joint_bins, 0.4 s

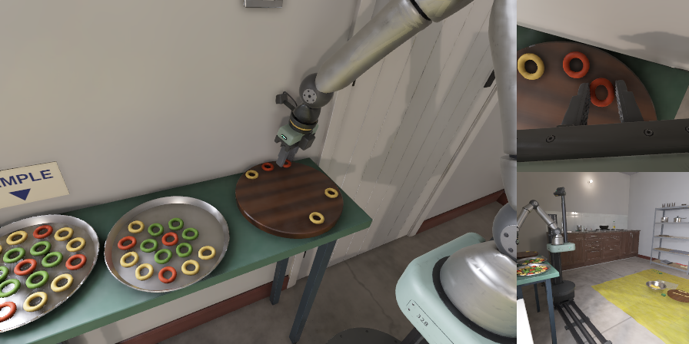R joints 97 31 22 116 -24 24 13, 144 -497 55, 8 -22 -97, -95 -32 0, 30. Torso joints 460. Camera 547 52 518, -40 -69 -61, -89 45 8

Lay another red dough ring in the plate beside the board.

84 119 120 139 123 125 167 70 129
